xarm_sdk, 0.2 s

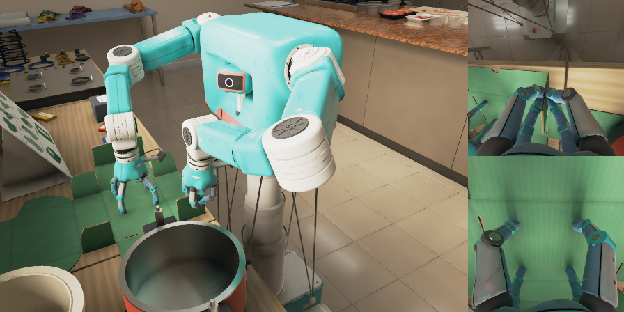R 438 36 15, 1 0 -100, 72 70 1, 105, tips 0 -59 123, 59 0 123, 0 59 123, -60 0 123. L 312 185 49, 5 -20 -98, -68 71 -18, 1, tips 0 7 122, 8 0 122, 0 -8 123, -8 0 123. Base. Camera 563 896 607, -39 -77 -50, -88 47 -4
right.set_servo_cartesian([437.6, 35.9, 14.5, 179.6, 0.1, 134.0])
right.set_gripper_position(708)
right.move_thumb(0.0, -59.3, 123.4)
right.move_index(59.2, 0.0, 123.1)
right.move_middle(0.0, 59.2, 122.9)
right.move_ring(-59.6, 0.0, 123.3)
left.set_servo_cartesian([311.8, 185.1, 49.4, -169.7, -6.0, -137.2])
left.set_gripper_position(10)
left.move_thumb(0.0, 6.8, 122.2)
left.move_index(8.4, 0.0, 122.1)
left.move_middle(0.0, -8.0, 123.1)
left.move_ring(-7.9, 0.0, 123.4)
base.move(0.0, 0.0, 0.0)

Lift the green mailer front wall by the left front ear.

right.set_servo_cartesian([437.2, 35.2, 0.1, 179.5, -0.1, 133.9])
right.set_gripper_position(695)
right.move_thumb(0.0, -57.5, 123.2)
right.move_index(60.8, 0.0, 123.7)
right.move_middle(0.0, 59.5, 123.1)
right.move_ring(-54.6, 0.0, 125.1)
left.set_servo_cartesian([317.9, 185.0, 55.3, -169.6, -6.3, -137.3])
left.set_gripper_position(0)
left.move_thumb(0.0, -9.3, 111.8)
left.move_index(-13.6, 0.0, 105.8)
left.move_middle(0.0, 18.0, 104.3)
left.move_ring(19.7, 0.0, 103.5)
